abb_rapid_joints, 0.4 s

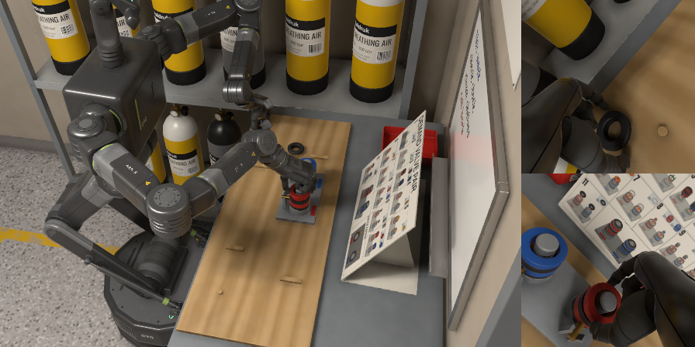R joints 90 37 -90 102 56 -67 59, 543 -95 923, -1 1 -100, 97 23 0, 31, tips 15 15 124, 15 78 125, 6 43 64, -10 41 57, -21 41 52. L joints 105 42 -126 131 66 -99 163, 349 258 849, 0 0 -100, -31 -95 0, 46, tips 15 -5 124, 15 -88 125, 7 -44 74, -10 -40 66, -21 -39 60. Torso joints 267. Base. Camera 734 -1142 2049, -20 68 -70, 97 23 -5
T_ROB_R: MoveAbsJ [90.1,36.5,-90.2,102.1,56.0,-66.9,59.3], vmax, fine, tool0;
T_ROB_R: g_MoveTo 31.2;
T_ROB_R: Set_thumb [14.7,14.7,124.0];
T_ROB_R: Set_index [15.0,78.3,125.4];
T_ROB_R: Set_middle [6.1,43.5,63.8];
T_ROB_R: Set_ring [-9.6,40.8,57.2];
T_ROB_R: Set_little [-21.4,40.5,51.6];
T_ROB_L: MoveAbsJ [104.9,42.2,-125.8,131.3,65.9,-98.8,163.5], vmax, fine, tool0;
T_ROB_L: g_MoveTo 45.6;
T_ROB_L: Set_thumb [15.3,-5.4,124.2];
T_ROB_L: Set_index [15.4,-88.0,125.1];
T_ROB_L: Set_middle [6.5,-44.0,73.7];
T_ROB_L: Set_ring [-10.1,-40.2,65.9];
T_ROB_L: Set_little [-21.0,-38.7,59.8];
Set_torso [267.3];
Set_base [0.0,0.0,0.0];

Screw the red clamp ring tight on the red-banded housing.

T_ROB_R: MoveAbsJ [88.4,23.4,-88.3,95.5,49.5,-98.6,101.3], vmax, fine, tool0;
T_ROB_R: g_MoveTo 17.3;
T_ROB_R: Set_thumb [16.4,28.0,122.2];
T_ROB_R: Set_index [16.4,61.8,123.1];
T_ROB_R: Set_middle [6.1,44.8,62.6];
T_ROB_R: Set_ring [-10.4,42.5,56.2];
T_ROB_R: Set_little [-21.5,41.8,51.3];
T_ROB_L: g_MoveTo 45.3;
T_ROB_L: Set_thumb [15.5,-5.7,124.2];
T_ROB_L: Set_index [15.5,-87.9,125.1];
T_ROB_L: Set_middle [6.5,-44.0,73.8];
T_ROB_L: Set_ring [-10.2,-40.0,65.2];
T_ROB_L: Set_little [-20.7,-38.6,59.9];
Set_base [-0.1,-0.1,0.0];
